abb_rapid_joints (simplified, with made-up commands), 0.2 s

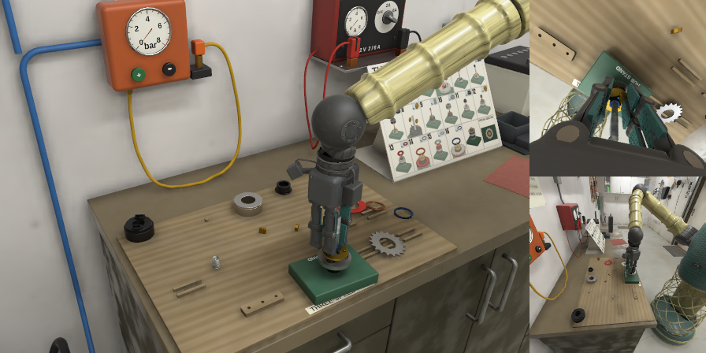R joints 137 43 42 123 -67 -64 62, 608 -195 99, -1 0 -100, -4 -100 0, 25. Torso joints 590. Camera 251 449 654, 53 -68 -51, -78 -62 1
MoveAbsJ [136.7,42.8,41.9,122.7,-66.7,-64.2,62.1], v10, fine, tool0;
g_MoveTo 25.2;
Set_torso [590.1];

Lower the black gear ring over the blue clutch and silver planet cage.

MoveAbsJ [138.7,42.8,42.5,121.9,-64.3,-66.0,60.7], v40, fine, tool0;
